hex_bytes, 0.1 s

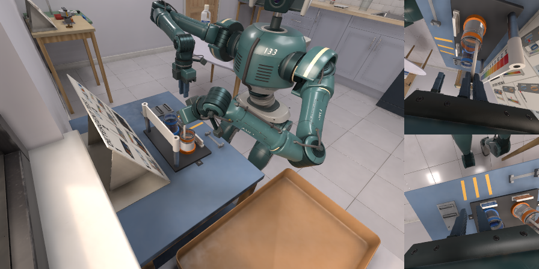R -51 454 770, 0 100 0, 60 0 -80, 22. L -33 422 550, -43 70 57, -80 1 -60, 7. Base. Camera 599, 4 67 74, 100 -7 0

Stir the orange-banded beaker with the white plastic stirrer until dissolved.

800800800800800800CBB7F0757819800800800FFF800800800
